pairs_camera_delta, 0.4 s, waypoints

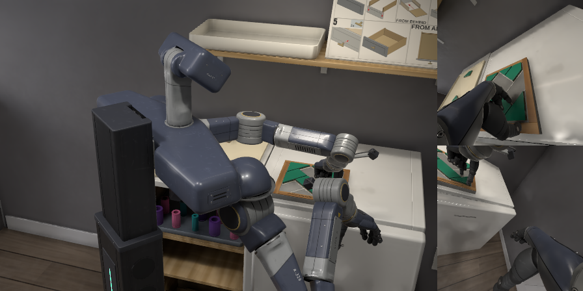R 343 257 1383, -1 89 46, 84 -24 48, 96, tips 15 -12 123, 21 106 124, 4 106 125, -13 107 122, -28 104 102. L 361 139 1716, -1 89 46, 10 46 -88, 31, tips 15 -14 124, 15 -75 125, 6 -43 69, -10 -41 61, -21 -40 56. Base. Camera 1808, 1 -89 -46

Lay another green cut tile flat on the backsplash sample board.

R: position x=+0 y=+0 z=+0 rotation rx=+0.0 ry=+0.0 rz=-0.1 thumb thumb_x=+0 thumb_y=+0 thumb_z=+0 | L: position x=-54 y=-34 z=+21 rotation rx=+0.1 ry=-1.4 rz=-0.7 grip=-8 thumb thumb_x=+0 thumb_y=-8 thumb_z=+0 index index_x=+1 index_y=+6 index_z=+0 middle middle_x=+0 middle_y=+0 middle_z=+4 ring ring_x=+0 ring_y=+1 ring_z=+4 little little_x=+0 little_y=+0 little_z=+3 | base forward=+0 left=+0 turn_left=+0.0
